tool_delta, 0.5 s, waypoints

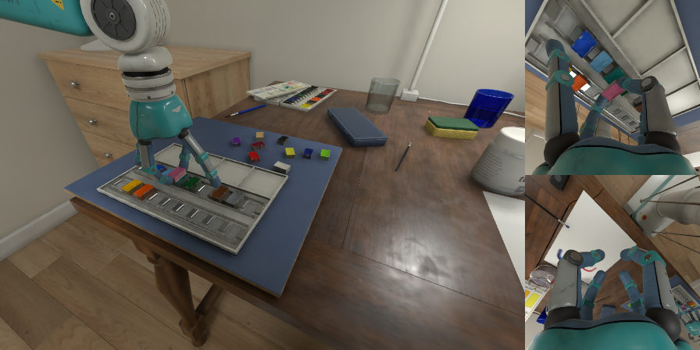R 362 58 9, 0 100 1, -87 -1 49, 34, tips 0 -24 123, 24 0 123, 0 24 123, -24 0 123. L -146 221 307, 0 100 0, 38 0 92, 24, tips 0 19 122, 81 0 120, 0 -18 123, -78 0 121. Base. Head 29 37. Camera 267, 0 60 80, 100 0 0

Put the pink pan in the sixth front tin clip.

R500500500t500500500i500500500m500500500r500500500 L454452507501499508486t500492497i504500497m500513494r502500501 B500500500 E501500
